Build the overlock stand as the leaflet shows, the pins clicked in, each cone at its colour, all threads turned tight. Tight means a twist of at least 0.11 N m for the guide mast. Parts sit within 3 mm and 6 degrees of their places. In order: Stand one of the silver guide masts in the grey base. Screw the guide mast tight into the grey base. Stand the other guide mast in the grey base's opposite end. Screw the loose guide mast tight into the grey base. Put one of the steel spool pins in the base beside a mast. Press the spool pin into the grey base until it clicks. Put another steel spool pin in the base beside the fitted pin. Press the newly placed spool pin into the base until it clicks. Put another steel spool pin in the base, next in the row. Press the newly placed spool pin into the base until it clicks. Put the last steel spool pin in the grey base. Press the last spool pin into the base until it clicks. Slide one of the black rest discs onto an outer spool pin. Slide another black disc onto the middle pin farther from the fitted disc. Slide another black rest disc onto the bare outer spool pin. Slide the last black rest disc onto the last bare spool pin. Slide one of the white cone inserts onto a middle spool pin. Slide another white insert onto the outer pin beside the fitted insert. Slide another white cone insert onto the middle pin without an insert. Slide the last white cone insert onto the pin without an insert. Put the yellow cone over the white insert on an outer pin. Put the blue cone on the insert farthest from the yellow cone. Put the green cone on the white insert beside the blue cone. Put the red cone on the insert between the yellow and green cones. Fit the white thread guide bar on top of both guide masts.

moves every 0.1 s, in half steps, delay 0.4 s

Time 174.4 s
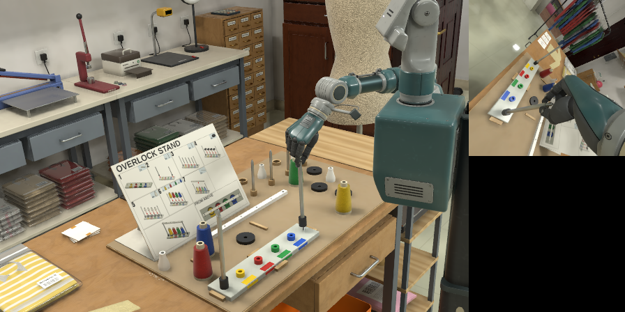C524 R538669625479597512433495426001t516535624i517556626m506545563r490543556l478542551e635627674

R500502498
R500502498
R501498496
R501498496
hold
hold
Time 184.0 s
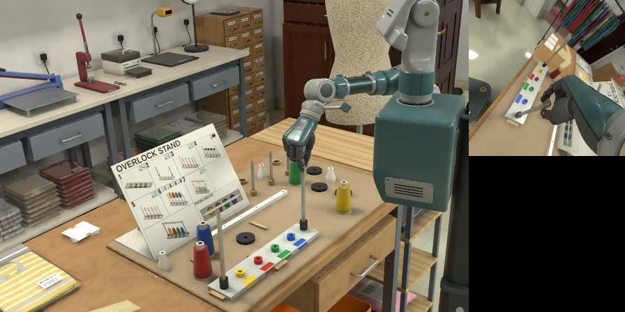C524 R540672625499600501433500426006t510531625i523558626m507545565r490541559l478540554e629630676

Rt514508499i494490497l500500501
Rt514509498i496490496r500500501
Rt514511497i499490496m500500501
Rt513514496i498489495
Rt513516494i498488494
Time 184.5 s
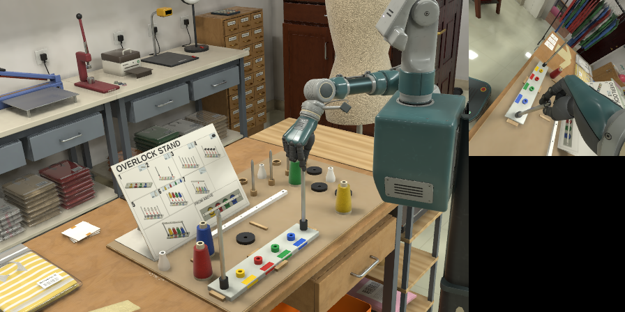C524 R540673625499600500433500426000t506537625i522551626m507544568r490541561l479540555e629630676

Rt512518494i499487494
Rt512519493
Ri500485493
hold
Rt506499500i497502500
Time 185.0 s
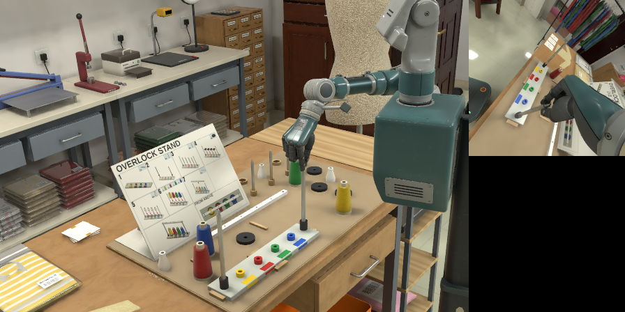C524 R540672625499600501433499426000t510533625i519551626m507544569r490541562l478540556e629630676

Rt505496500i498505500
Ri499505500
Rt498498499i502503499
Rt491500500i507500500
Rt488504500i511496500
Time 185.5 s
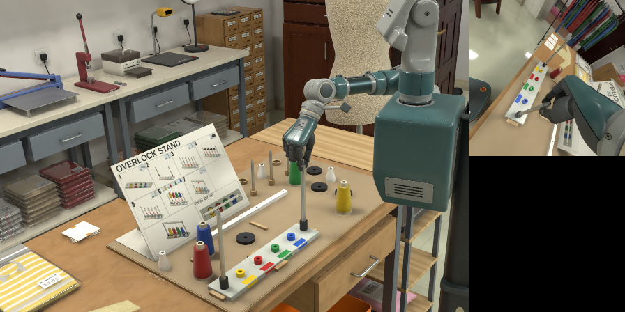C524 R540673625499600501433500426002t515532625i517556626m507544569r490541562l478540556e630630676

Rt489506500i510494500
Rt497508500i504493499
Rt506511499i496489497
Rt512514498i492485495
Rt515509498i494489496
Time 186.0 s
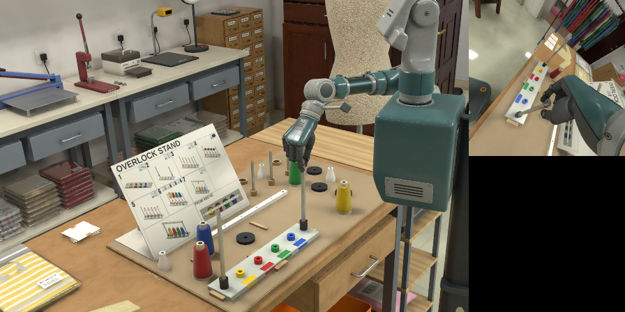C524 R540673625499600501433500426004t508532625i525557626m507544569r490541562l478540556e629630676

hold
Rt513508498
Rt512511497i496489495
Rt512513495i496488493
Rt512514494i496486493
